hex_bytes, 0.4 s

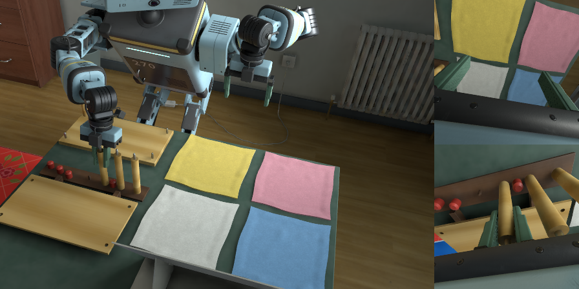R -293 875 923, -6 98 -19, 96 1 -28, 21. L 132 676 1021, 0 100 0, 96 0 -29, 110. Base. Camera 981, 4 65 76, 100 -7 0

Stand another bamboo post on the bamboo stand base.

7CD7EC6CA800800800FFF800800800800800800000800800800
